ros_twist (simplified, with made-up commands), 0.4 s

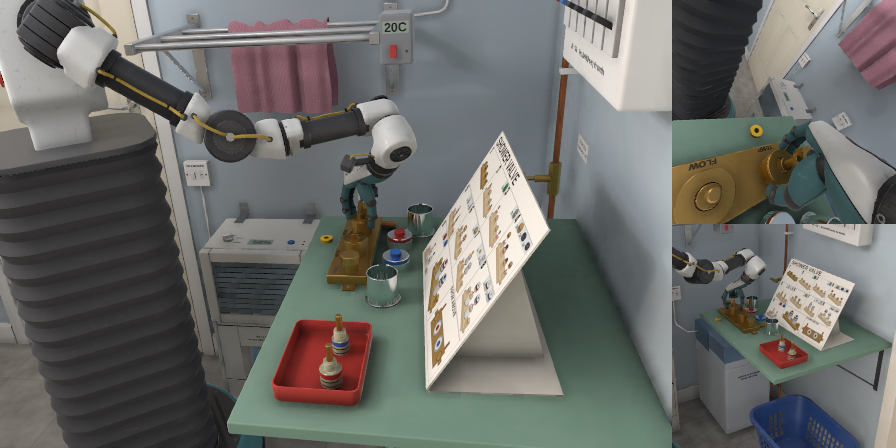R 518 -286 60, 0 0 -100, -17 99 0, 54, tips 16 12 124, 24 81 125, 6 81 125, -10 40 66, -21 39 59. Base. Camera 10 -1321 592, 36 83 -43, 90 -42 -7

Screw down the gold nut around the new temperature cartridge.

twist: {linear: {x: -0.002, y: 0.000, z: 0.000}, angular: {x: 0.01, y: 0.00, z: 0.01}}
gripper: {position: 0.044}
thumb: {thumb_x: -0.003, thumb_y: 0.013, thumb_z: 0.000}
index: {index_x: 0.000, index_y: -0.013, index_z: 0.000}
middle: {middle_x: 0.000, middle_y: -0.011, middle_z: 0.000}
ring: {ring_x: 0.000, ring_y: 0.000, ring_z: 0.000}
little: {little_x: 0.000, little_y: 0.000, little_z: 0.000}
cmd_vel: {linear: {x: 0.000, y: 0.000}, angular: {z: 0.000}}
